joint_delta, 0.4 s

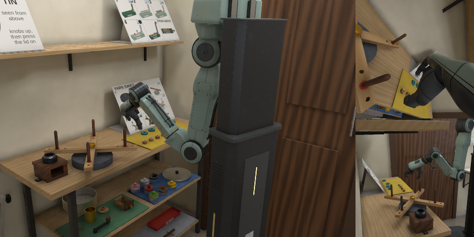R joints -27 1 133 -35 -93 0, 523 76 985, 18 -40 -90, 98 8 16, 48, tips 20 6 149, 20 94 140, 8 52 90, -14 49 79. Torso joints 660. Base. Camera -822 855 1504, 75 -59 -30, -61 -79 2

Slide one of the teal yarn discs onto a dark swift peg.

R683511454621579558483t502516486i501495492m500500500r500500499 B500500500
